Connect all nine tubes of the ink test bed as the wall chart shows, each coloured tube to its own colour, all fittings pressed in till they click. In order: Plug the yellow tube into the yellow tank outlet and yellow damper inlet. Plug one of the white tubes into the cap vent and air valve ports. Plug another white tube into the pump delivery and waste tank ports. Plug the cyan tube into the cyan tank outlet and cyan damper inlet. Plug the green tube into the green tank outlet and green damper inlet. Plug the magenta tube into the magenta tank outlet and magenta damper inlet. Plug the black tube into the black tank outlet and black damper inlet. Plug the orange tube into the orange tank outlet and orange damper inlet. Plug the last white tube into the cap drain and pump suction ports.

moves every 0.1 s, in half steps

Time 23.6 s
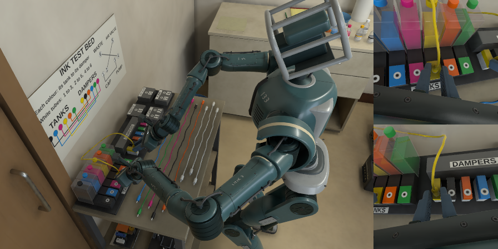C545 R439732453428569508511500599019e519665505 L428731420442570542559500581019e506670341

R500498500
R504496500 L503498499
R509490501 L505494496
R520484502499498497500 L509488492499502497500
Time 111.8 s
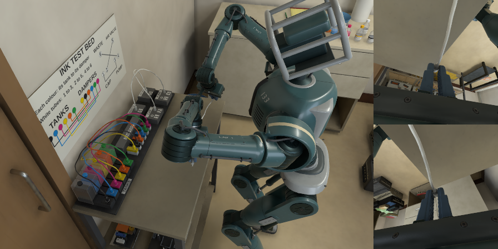C545 R527722520524590538415500553010e548643557 L499718427498590455600501497010e491646382

R478434506478524515500 L483432546528478500500e513472473
R475438507479524516500 L482438552527478502500e510478483
R470440508478524518500 L477444556529478503500e508482493
R462444510478524518500 L476454562529478503500
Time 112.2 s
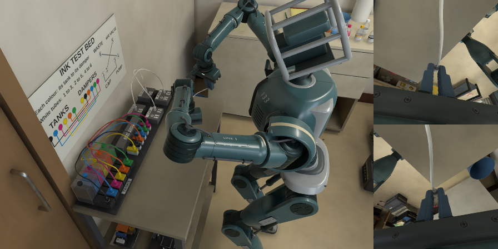C545 R521708522516597518426500567010e561639565 L494705438503597476599500513010e493640377

R456450512480524519500 L473462567528478504500
R449460512481524521500e530496513 L471474571527480506500
R442468513483524522500 L471482574528480507500
R439478513483522522500 L469486574527478509500
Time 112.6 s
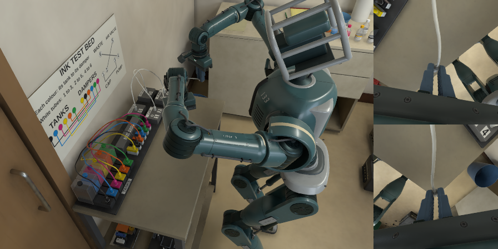C545 R509699525503600502439500580010e567639568 L488699454501600497596500529010e493640381

R436486514484522523500 L467488573526478511500
R435490516486524524500 L467490573528478512500e499496522
R435494516486524524500 L467494573527478513500
R436500514488524525500 L465498572527480513500
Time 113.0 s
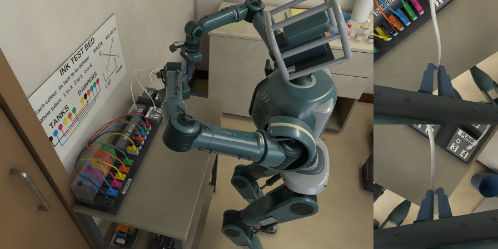C545 R495697528484598492455500589010e569642570 L481697470492598516589500545010e492639386

R438506515487524527500e504508505 L462502573526480515500
R438512515488524528500 L460506569525478517500
R440518516491522527500 L459510567523478516500
R441524514491522527500 L458516566522480517500
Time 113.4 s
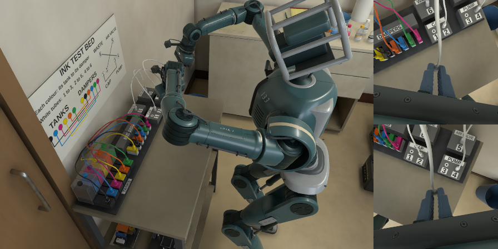C545 R481700531463592489471500596010e569645571 L472698486477592531581500559010e491641393

R443528515493524528500 L457524563524480518500
R445532515495524529500 L455528562523478520500e499512538
R449538512495522529500 L454534556520480521500e500514544
R457546510496514528500 L454544547520486521500e497526533
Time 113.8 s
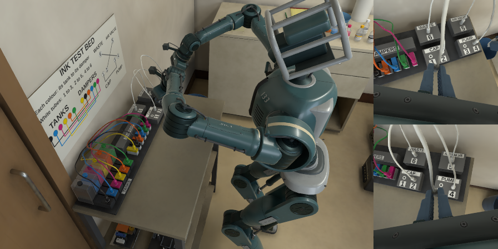C545 R469707535443582493488500599010e567649571 L463705499460582541571500570010e491645402

R465554508497508529500 L454554536520494521500e493538519
R474558506498504527500 L462562522519498520500
R483558502499500522500 L471568511516500516500
R490552501499498513500 L479562504510500510500
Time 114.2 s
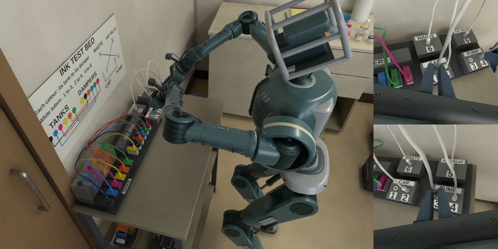C545 R464720536429570493490500599010e567657573 L455718504449570550570500572010e489655405

R493542500 L486552501
R494528499499500502500 L493534500
R497516498 L496522500e501506503
hold
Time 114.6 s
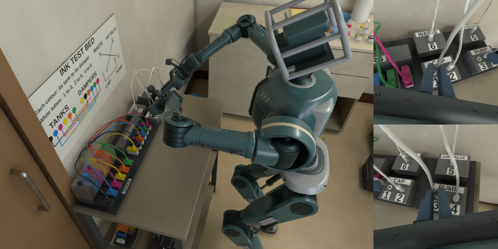C545 R463725536428569493490500599010e565662572 L453725504448569550570500572010e489660406

L500502500
hold
hold
R497508501 L502508501498500499500
R497514501501500498500e491498495 L502516501497500498500
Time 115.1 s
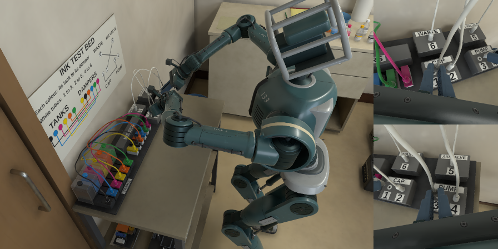C545 R463726536428569493490500599010e565662572 L453726504448570550569500572010e489660407

R497514501 L500518500
R500508500 L500512500
R500510500 L500510500
R500514500 L500514500
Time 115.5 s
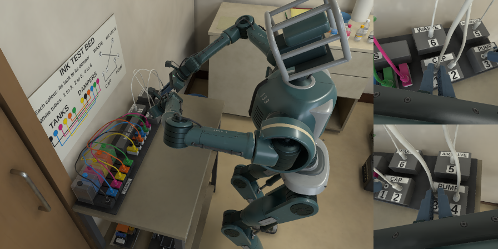C545 R462728536429570493490500599010e564662572 L453729504449571549569500572010e489663408

R500514500 L500516500
R500518500 L500516500
R500524500 L500522500
R500526500 L500526500
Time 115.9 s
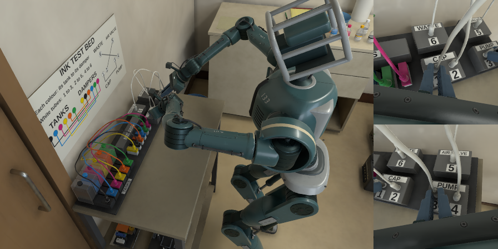C545 R462730536428569493490499599010e564664572 L453730504448570550569501572010e489664408

R500524500 L500524500
hold
hold
hold
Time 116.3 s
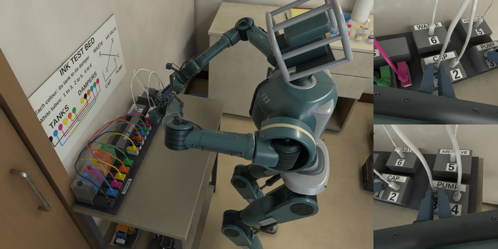C545 R462731536427568493490500599010e563665572 L453731504448569550569500572010e489665408

hold
R502510501 L500508500
R502502501500500496514 L500502500498502496515e501488503
R502502501499500497509 L500500500498502496509
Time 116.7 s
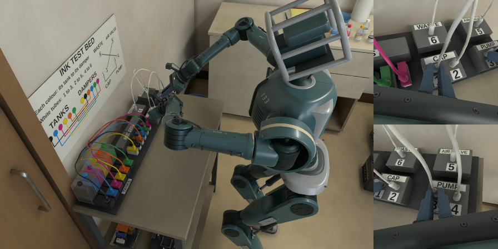C545 R462731536428569493490500599011e563664572 L453731504449570550570500572011e489664408

L500498500498500499500
R501500498
R501496498 L503498499
R507490500 L507492495
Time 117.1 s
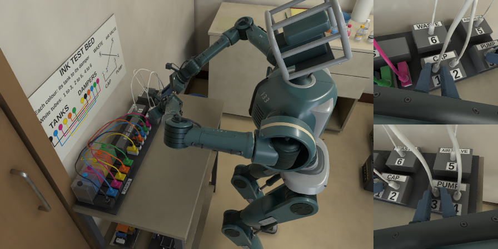C545 R462731536428569493490500599019e563664572 L453731504449571549570500572019e489664408

R519482504 L514482487
R537468503 L526466476
R554454503500500500526 L539452465500500500526
R570442503 L553442457e499454449
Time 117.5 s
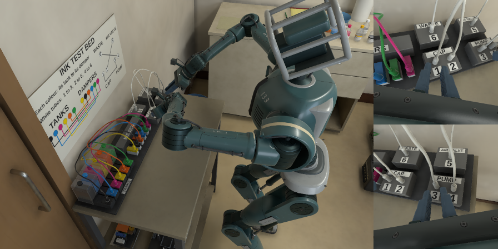C545 R470724537428569493490500600019e572661575 L459724499449570549570500572024e488659402

R578440501 L562440453e503450451
R576444500 L563444455e505456455
R570452499 L555452460e508464463
R556464500 L543464469e507472472
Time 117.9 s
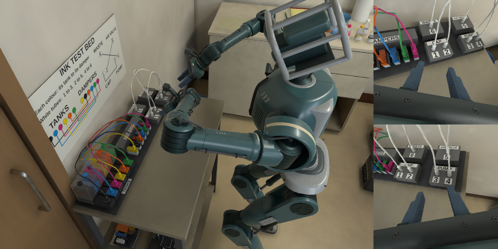C545 R487712537428569493490500600045e589659579 L472712489449570550570500571045e489649392

R539474500 L534474478e506480482
R522488499 L519486488e503488490
hold
R500500500
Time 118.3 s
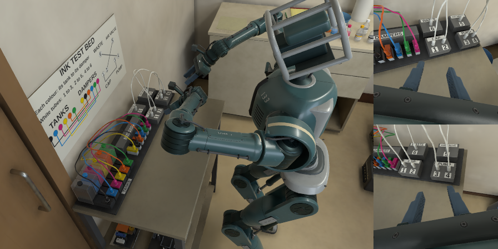C545 R493708536428569493490500599045e596660579 L477708486449570549570500572045e490646389

hold
hold
hold
hold
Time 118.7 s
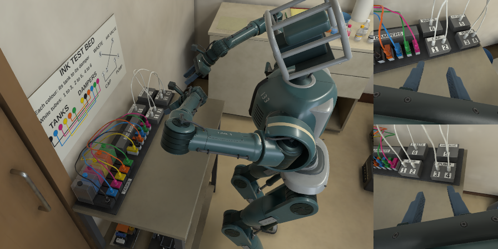C545 R493708536428569493490500599045e595660579 L477708486449571549570500572045e490646389

hold
hold
hold
hold
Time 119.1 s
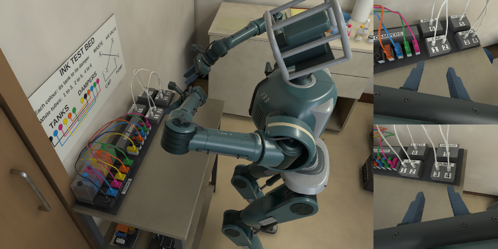C545 R492708536428569493490500599045e595660579 L477708486449571549570500572045e490646389

done
